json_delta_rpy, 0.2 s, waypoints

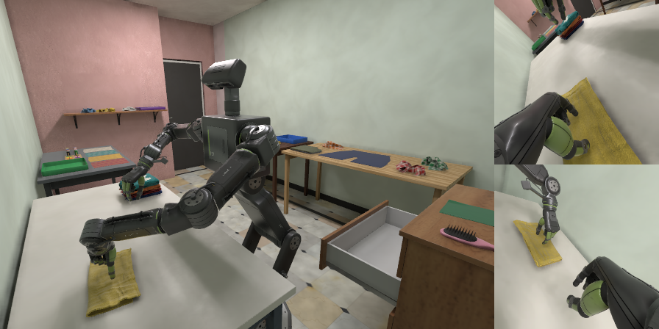R 399 -239 955, 16 6 -98, 90 40 17, 9, tips 15 30 124, 16 64 125, 6 43 74, -10 41 66, -21 39 59. L 540 19 820, 0 0 -100, 8 100 0, 32, tips 15 -14 125, 15 -79 126, 7 -44 75, -10 -41 66, -21 -39 59. Base. Camera 566 848 1370, -56 -78 -27, -81 59 -2

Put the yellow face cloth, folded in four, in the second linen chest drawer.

{"right": {"position": {"x": 0.2, "y": -1.4, "z": 0.8}, "rotation": {"roll": 0.2, "pitch": -0.4, "yaw": 0.0}, "index": {"index_x": -0.1, "index_y": -0.1, "index_z": 0.0}, "middle": {"middle_x": 0.0, "middle_y": -0.1, "middle_z": 0.0}, "ring": {"ring_x": 0.0, "ring_y": 0.0, "ring_z": 0.1}, "little": {"little_x": -0.4, "little_y": 0.1, "little_z": -0.8}}, "left": {"position": {"x": 0.9, "y": -0.6, "z": -1.6}, "rotation": {"roll": 0.0, "pitch": 0.0, "yaw": -0.2}, "thumb": {"thumb_x": 0.0, "thumb_y": 0.1, "thumb_z": 0.0}, "index": {"index_x": 0.0, "index_y": -0.1, "index_z": 0.0}, "middle": {"middle_x": 0.0, "middle_y": 0.0, "middle_z": 0.1}, "ring": {"ring_x": 0.0, "ring_y": -0.1, "ring_z": -0.5}, "little": {"little_x": 0.3, "little_y": -0.1, "little_z": 0.2}}, "base": {"forward": -0.1, "left": -0.2, "turn_left": 0.0}}
